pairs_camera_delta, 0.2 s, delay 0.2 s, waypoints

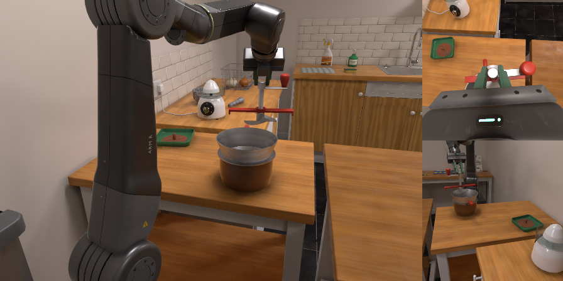R 155 -183 905, 10 44 89, 99 3 -13, 23. Base. Camera 1398, -2 -92 -38

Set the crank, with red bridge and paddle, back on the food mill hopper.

position x=-46 y=+47 z=-37 rotation rx=-0.2 ry=+0.0 rz=+0.2 grip=-7 | base forward=+0 left=+0 turn_left=+0.0
